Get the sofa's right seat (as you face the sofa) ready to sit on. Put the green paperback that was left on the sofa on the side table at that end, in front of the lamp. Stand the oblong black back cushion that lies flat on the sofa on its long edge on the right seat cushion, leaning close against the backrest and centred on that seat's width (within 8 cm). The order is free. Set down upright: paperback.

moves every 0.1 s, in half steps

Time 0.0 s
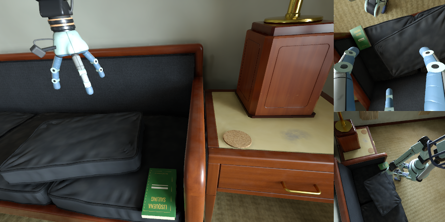C530 R430542377500600500442500581142t500418647i571541647m429541647e433425308

hold
R509512491500502496500
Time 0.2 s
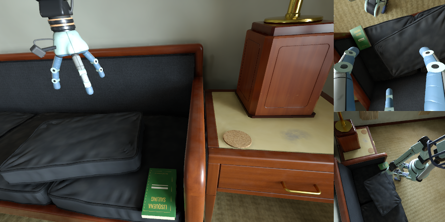C530 R431542377501600500442500581142t500418647i571541647m429541647e433425308

R521530479502506487500
R536548468504508482500
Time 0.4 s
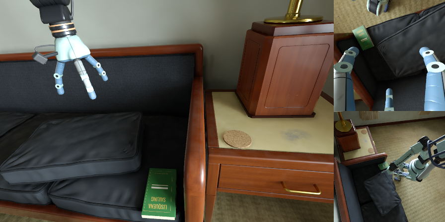C530 R434546374506600501444503583142t500418647i571541647m429541647e433425308

R544560459505510480500
R552568452507512481500
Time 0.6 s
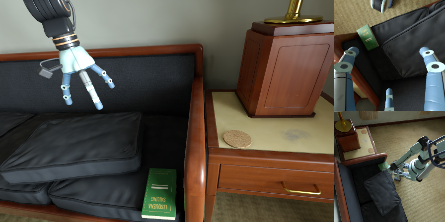C530 R438551370512599502447504584142t500418647i571541647m429541647e434426309

R555570451508514484500
R559572449507516490500
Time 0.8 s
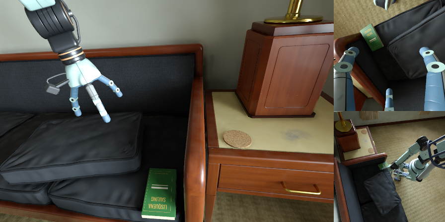C530 R445561364518598505453504588142t500418647i571541647m429541647e435427310

R559572449509518495500
R556572449508520502500
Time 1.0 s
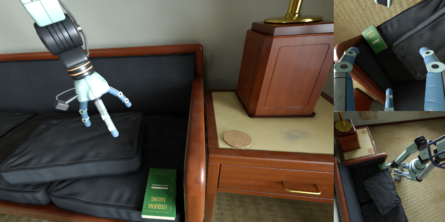C530 R452569358519598507459502591142t500418647i571541647m429541647e439429312

R556574449508522506500
R560572451508524511500
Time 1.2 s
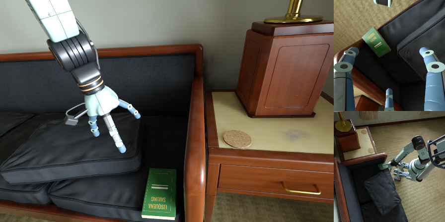C530 R456575354517598508465499594142t500418647i571541647m429541647e444433315

R559572453506526514500
R559574453505528516500
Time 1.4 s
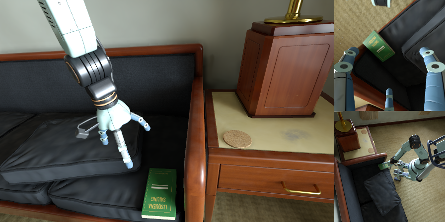C530 R464585348510599509477494597142t500418647i571541647m429541647e451438317

R554572458505528516500
R552570463503528517500
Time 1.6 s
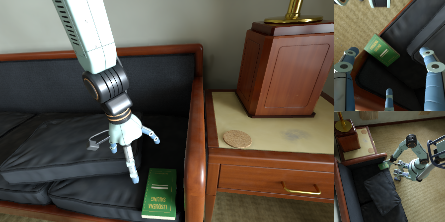C530 R469593343504599509488491599142t500418647i571541647m429541647e458444318

R546564469504524515500
R542560474503520512500
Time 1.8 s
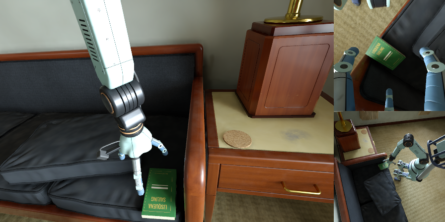C530 R474600340499599510497490599142t500418647i571541647m429541647e466451318

R537554480502516510500
R530548484501512507500
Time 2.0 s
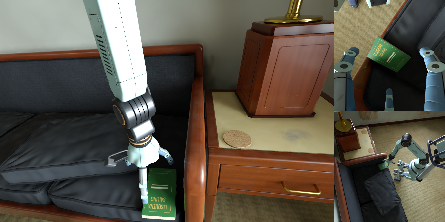C530 R477607338496599511503489599142t500418647i571541647m429541647e471456318

R526538488499510506500
R517526493
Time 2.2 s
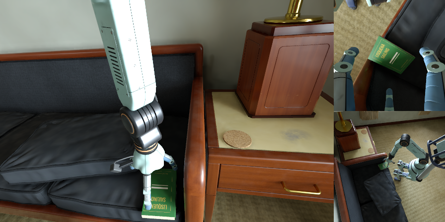C530 R480610336495599511507489599142t500418647i571541647m429541647e475461318

R510510498499502502500
hold
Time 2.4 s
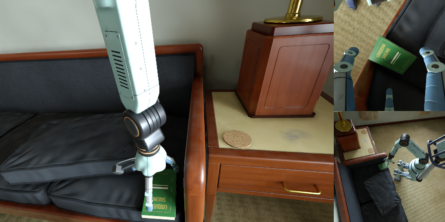C530 R480611336494599511507490599142t500418647i571541647m429541647e476462318

hold
hold
hold
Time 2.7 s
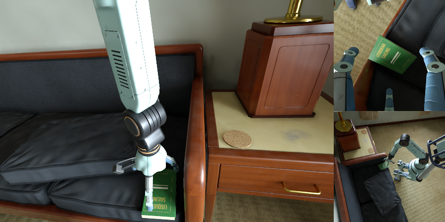C530 R480611336494599511507490599142t500418647i571541647m429541647e476462318

R504524502499500502500
R506552505496500503500
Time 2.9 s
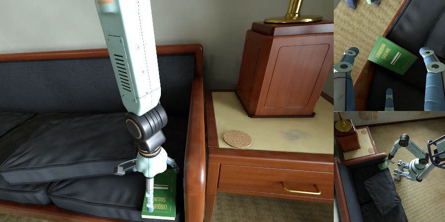C530 R481615336494599510507490599142t500418647i571541647m429541647e477464319

R508568506
R510570507496502500500
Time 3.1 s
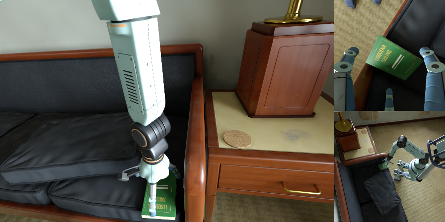C530 R481622337493599509507492599142t500418647i571541647m429541647e479471321

R508566506
R504562506497500501500
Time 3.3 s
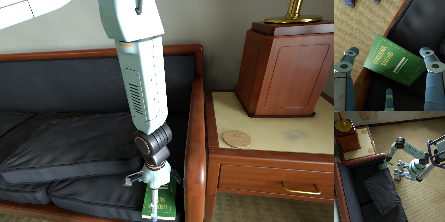C530 R482630337493599507508493599142t500418647i571541647m429541647e480479323

R501552507
R499544506
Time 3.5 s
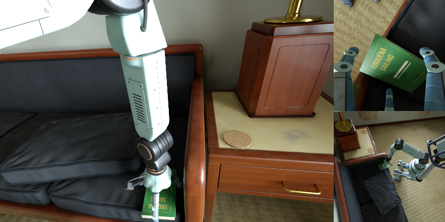C530 R481635338492599507508494599142t500418647i571541647m429541647e481484324

R500536504
R501526503
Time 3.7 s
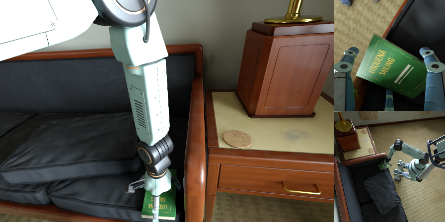C530 R481639338492599507508494599142t500418647i571541647m429541647e481489325

R501514503
hold
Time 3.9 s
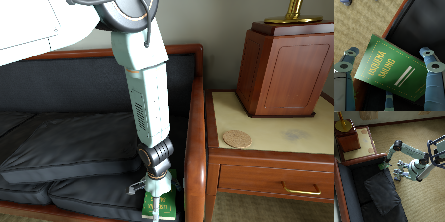C530 R481640338493599507508494599142t500418647i571541647m429541647e481490326

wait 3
Rt500500499i499500499m501500499
Ri491495503m509495503
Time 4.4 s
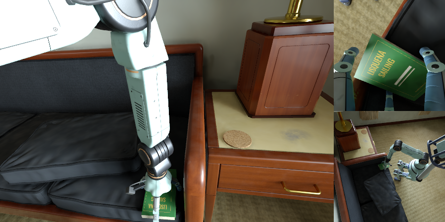C530 R481640338493599507508493599142t500418646i570541647m430541647e481490326

Ri485491505m515491505
Rt500503500i485491504m515491504
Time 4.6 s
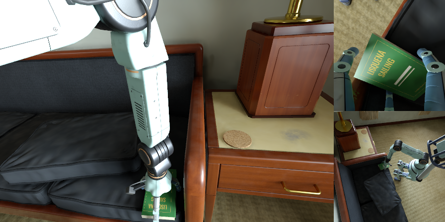C530 R482640338493599507508493599139t500418646i564537649m434538648e481490326

Rt500504501i485491503m515491504
Rt500504501i484492503m516493504
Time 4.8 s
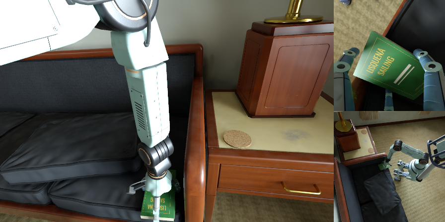C530 R482640338493599507508493599131t500421646i561533650m436534649e481490326

Rt500505501m518495503
Rt500505501m518496503
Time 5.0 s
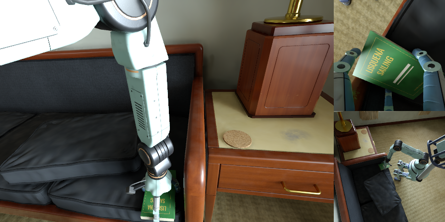C530 R482640339493599507508493599128t500423647i560531650m437534650e481490326

Rt500505501i485496502
Rt500505500i484497502
Rt500504500
hold
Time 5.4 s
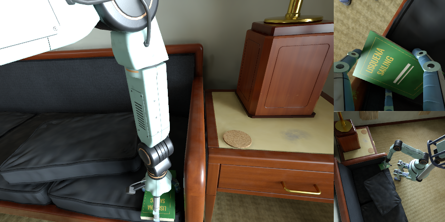C530 R482640338493599507508493599126t500426647i561531650m437534650e481490326

R498498499
R496482500
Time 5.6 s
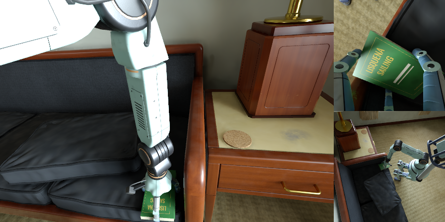C530 R482640338493599507508493599126t500426647i561531650m437534650e481490326

R494460499501498498500
R491436500
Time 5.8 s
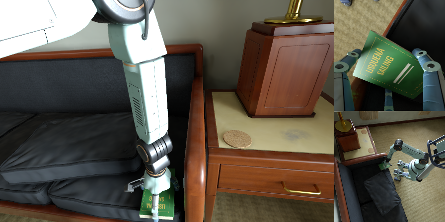C530 R481636339493599507507493599126t500426647i561531650m437534650e481486325

R488418501503496499500
R488402503504490495500
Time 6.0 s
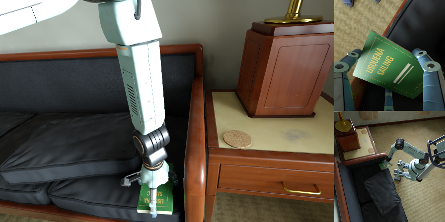C530 R480627339494599508506492600126t500426647i561531650m437534650e479478324

R485392504504482493500
R483390507502476487500
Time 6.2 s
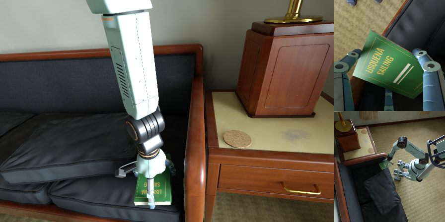C530 R479618339495599509502491600126t500426647i561531650m437534650e475466322

R482396509502472487500
R484400510503470486500
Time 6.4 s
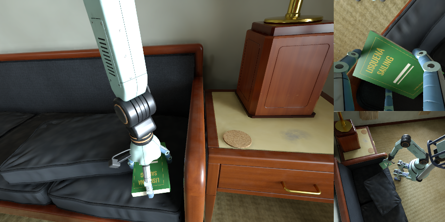C530 R477604341500599510489490599126t500426647i561531650m437534650e469455319

R484402510503468484500
R484406510504468482500
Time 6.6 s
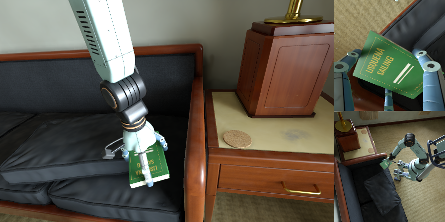C530 R476593342505599512476490597126t500426647i561531650m437534650e463446316

R487406509505468480500
R488412510505470480500
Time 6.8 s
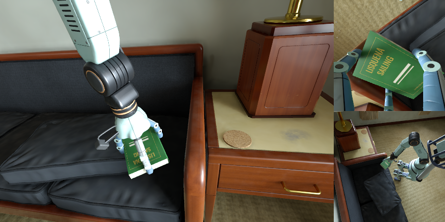C530 R475582343511598515464490593126t500426647i561531650m437534650e457437310

R493418510505470480500
R505422512504470478500
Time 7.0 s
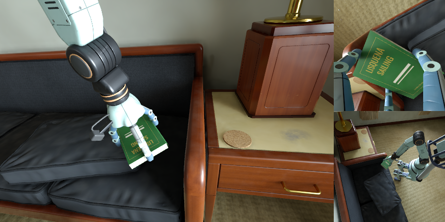C530 R474573345517597518453492588126t500426647i561531650m437534650e452430305

R514430513502472477500
R524440514502474474500
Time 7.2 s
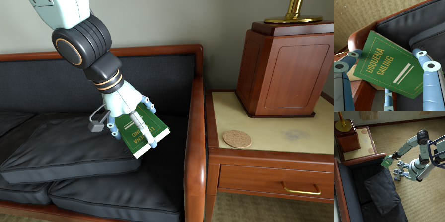C530 R476565346523595522443495582126t500426647i561531650m437534650e448426300

R535444515500476473500
R546448516498476472500
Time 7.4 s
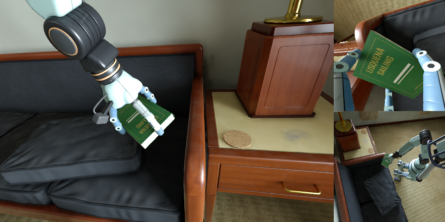C530 R480559348530592524435501576126t500426647i561531650m437534650e445423297

R552454517496478471500
R560462518494478471500
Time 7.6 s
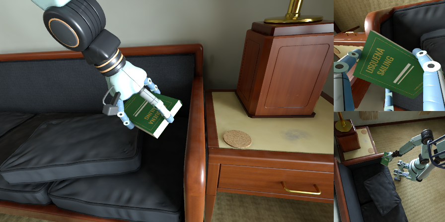C530 R486554350538589526429510570126t500426647i561531650m438534650e444422295

R566466519494480471500
R573470518493482470500
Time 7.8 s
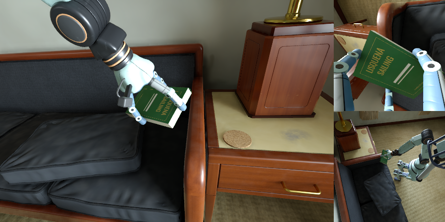C530 R493551352545585528425519563126t500426647i561531650m438534650e445422295

R576476517489482468500
R584480519487484467500
